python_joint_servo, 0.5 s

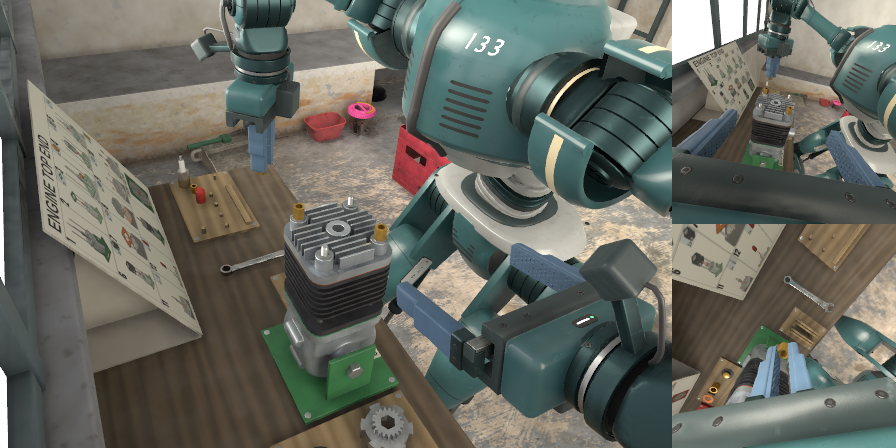R joints 110 25 -95 112 108 -88 -52, 364 -48 994, 1 -3 -100, -67 -74 1, 12. L joints 133 104 -123 111 -22 84 -76, 311 304 1072, 1 -97 -26, -100 -1 0, 110. Torso joints 339. Base. Camera 563 511 1366, -39 -67 -63, -89 45 6
right.servo_j([1.927, 0.432, -1.656, 1.959, 1.883, -1.537, -0.905])
right.gripper.move(0.012)
left.servo_j([2.327, 1.808, -2.152, 1.934, -0.391, 1.462, -1.328])
left.gripper.move(0.110)
torso.move(0.339)
base.move(0.000, 0.000, 0.000)

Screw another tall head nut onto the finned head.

right.servo_j([1.930, 0.213, -1.567, 1.774, 1.910, -1.591, -1.226])
right.gripper.move(0.008)
left.servo_j([2.328, 1.808, -2.151, 1.934, -0.391, 1.463, -1.327])
